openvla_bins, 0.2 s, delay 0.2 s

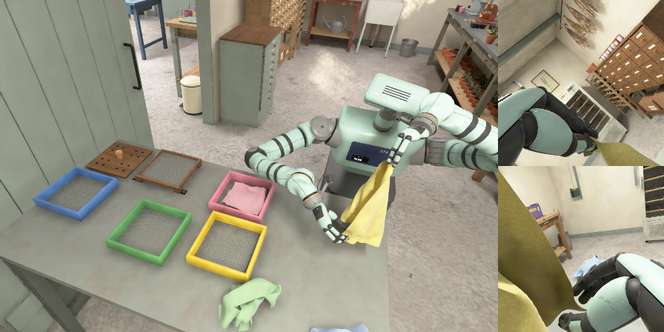R 288 202 874, 81 57 15, -28 60 -75, 22, tips 13 22 105, 18 57 105, 4 57 105. L 365 -11 739, -43 88 19, 54 9 84, 0, tips 12 -35 105, 19 -41 105, 4 -41 105. Base. Camera 858, 4 -77 -63

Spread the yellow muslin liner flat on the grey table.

128 128 128 128 128 128 70 128 128 128 128 128 128 128 128 128 128 128 128 128 128 128 0 128 128 128 128 128 128 128 128 128 128 128 128
